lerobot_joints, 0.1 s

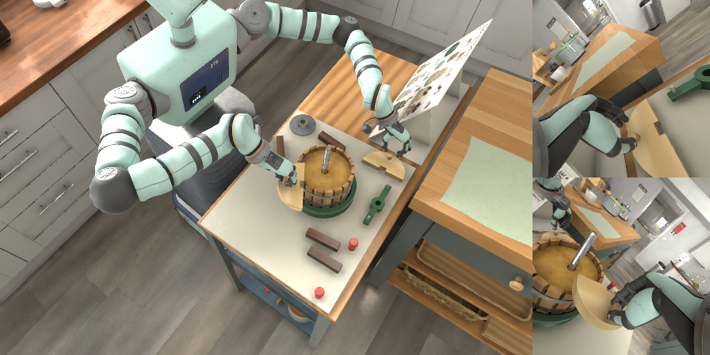R joints 108 65 -84 128 83 -81 111, 486 -85 201, 8 7 -99, 98 19 10, 7, tips 14 27 104, 20 47 105, 6 46 106. L joints 66 58 -52 92 72 -87 96, 628 257 75, 0 -10 -99, -94 -34 3, 27, tips 12 -20 104, 20 -59 106, 5 -59 105. Torso joints 197. Base. Camera 793 -448 1016, -37 35 -86, 75 65 -6
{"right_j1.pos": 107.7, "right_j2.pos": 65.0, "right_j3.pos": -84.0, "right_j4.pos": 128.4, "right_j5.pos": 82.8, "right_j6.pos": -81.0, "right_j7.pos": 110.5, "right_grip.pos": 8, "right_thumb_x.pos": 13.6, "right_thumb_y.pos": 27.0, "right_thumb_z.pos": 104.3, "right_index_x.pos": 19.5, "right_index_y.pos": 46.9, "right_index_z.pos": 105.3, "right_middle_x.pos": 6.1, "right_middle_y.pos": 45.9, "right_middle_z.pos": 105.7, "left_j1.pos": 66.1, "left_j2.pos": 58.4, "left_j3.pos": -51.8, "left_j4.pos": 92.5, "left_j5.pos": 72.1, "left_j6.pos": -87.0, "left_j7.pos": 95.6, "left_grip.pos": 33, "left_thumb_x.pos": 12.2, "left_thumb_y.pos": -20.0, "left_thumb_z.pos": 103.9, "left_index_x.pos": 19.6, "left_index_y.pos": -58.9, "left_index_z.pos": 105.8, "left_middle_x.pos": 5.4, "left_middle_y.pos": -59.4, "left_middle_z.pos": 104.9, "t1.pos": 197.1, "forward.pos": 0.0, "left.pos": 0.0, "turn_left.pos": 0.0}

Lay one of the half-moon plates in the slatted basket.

{"right_j1.pos": 115.0, "right_j2.pos": 54.9, "right_j3.pos": -87.5, "right_j4.pos": 128.7, "right_j5.pos": 89.6, "right_j6.pos": -94.0, "right_j7.pos": 133.1, "right_grip.pos": 0, "right_thumb_x.pos": 13.5, "right_thumb_y.pos": 38.9, "right_thumb_z.pos": 101.6, "right_index_x.pos": 18.5, "right_index_y.pos": 42.0, "right_index_z.pos": 103.6, "right_middle_x.pos": 5.2, "right_middle_y.pos": 39.0, "right_middle_z.pos": 102.2, "left_j1.pos": 66.0, "left_j2.pos": 58.5, "left_j3.pos": -51.8, "left_j4.pos": 92.5, "left_j5.pos": 72.1, "left_j6.pos": -86.9, "left_j7.pos": 95.6, "left_grip.pos": 34, "left_thumb_x.pos": 12.3, "left_thumb_y.pos": -19.7, "left_thumb_z.pos": 103.9, "left_index_x.pos": 19.6, "left_index_y.pos": -59.1, "left_index_z.pos": 105.8, "left_middle_x.pos": 5.3, "left_middle_y.pos": -59.5, "left_middle_z.pos": 104.9, "t1.pos": 197.1, "forward.pos": 0.1, "left.pos": 0.1, "turn_left.pos": 0.0}
